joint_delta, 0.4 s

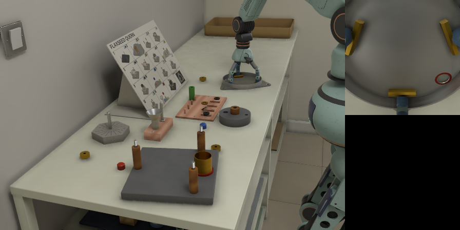R joints 42 56 85 5 36 -43, 418 -389 18, 0 0 -100, 100 -6 0, 125, tips 0 -71 147, 61 35 147, -61 35 147. Torso joints 318. Base. Camera 88 1356 647, 33 -85 -41, -94 -34 -5

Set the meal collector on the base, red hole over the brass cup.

R500484508499505501485t500539499i450472493m550471493 B500500500
